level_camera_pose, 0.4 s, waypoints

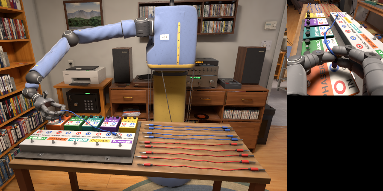R -491 436 923, 83 43 -36, -39 -2 -92, 0, tips 0 -10 156, 15 2 157, -15 15 159. Base. Camera 537, 0 33 95, 100 1 0
R377609481583543464461498408000t500500500i500500500m500500500 B500500500

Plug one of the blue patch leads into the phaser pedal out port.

R378614481583542464461499408000t500516490i500488492m500483491
